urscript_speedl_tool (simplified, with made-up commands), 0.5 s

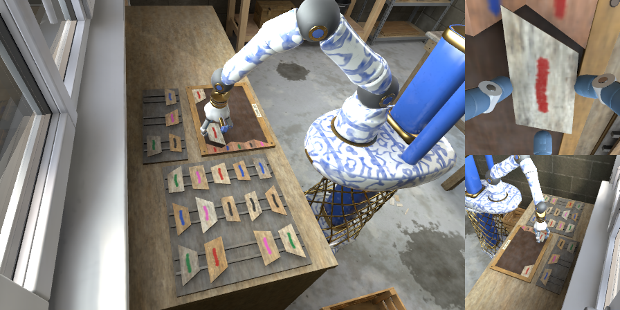R -3 737 768, -8 98 17, -97 -12 20, 62, tips 0 -38 147, 34 20 147, -34 20 146. Base. Camera 781, 7 76 65, 100 -10 0

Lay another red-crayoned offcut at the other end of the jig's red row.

speedl(in_tool([-0.017, 0.009, 0.011, -0.01, 0.00, 0.13]), a=5)
rq_move(172)
set_thumb([0.000, 0.000, 0.000])
set_index([0.000, 0.000, 0.000])
set_middle([0.000, 0.000, 0.000])
set_base([0.000, 0.000, 0.000])
